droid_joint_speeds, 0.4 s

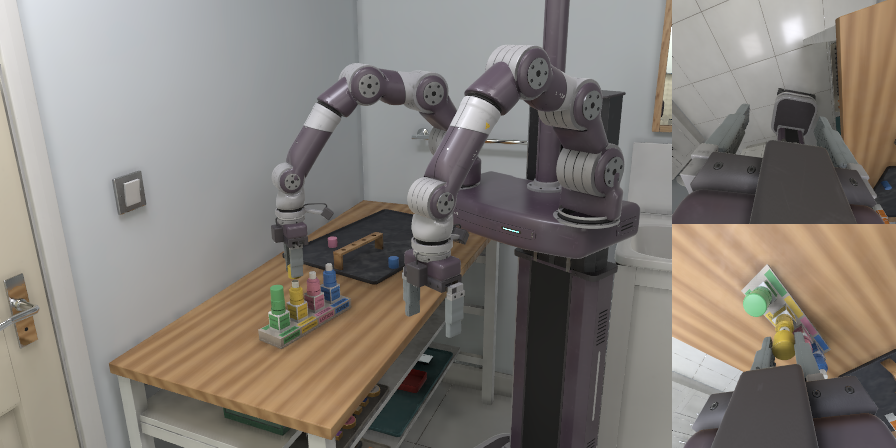R joints 14 33 33 76 0 36 0, 489 -296 161, 1 0 -100, -24 -97 0, 30. L joints -2 29 23 89 0 39 2, 483 172 212, 0 0 -100, 0 -100 0, 94. Torso joints 793. Base. Camera 1182 909 742, -53 -78 -32, -82 58 -5

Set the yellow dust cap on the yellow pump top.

[0.00, 0.03, 0.01, -0.02, 0.00, -0.02, 0.00, 0.74, 0.00, 0.00, 0.00, 0.00, 0.00, 0.00, 0.00, 0.00, 0.000, 0.000, 0.000, 0.000]
